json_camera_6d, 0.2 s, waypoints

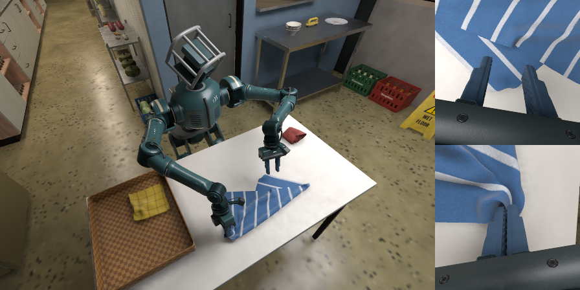R 42 360 850, 22 88 43, 44 30 -84, 2. L 255 116 954, 14 90 42, -96 23 -17, 37. Base. Camera 1700, -4 -69 -72
{"right": {"position": [0.042, 0.360, 0.850], "rotation": [0.870, -0.374, 0.320, 0.442, 0.304, -0.844], "gripper": 0.002}, "left": {"position": [0.255, 0.116, 0.954], "rotation": [0.252, 0.378, -0.891, -0.958, 0.231, -0.173], "gripper": 0.037}, "base": [0.000, 0.000, 0.000]}

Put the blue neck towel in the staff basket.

{"right": {"position": [0.042, 0.360, 0.850], "rotation": [0.870, -0.375, 0.320, 0.442, 0.307, -0.843], "gripper": 0.000}, "left": {"position": [0.151, 0.134, 0.961], "rotation": [0.119, 0.399, -0.909, -0.989, 0.124, -0.075], "gripper": 0.037}, "base": [0.000, 0.000, 0.000]}
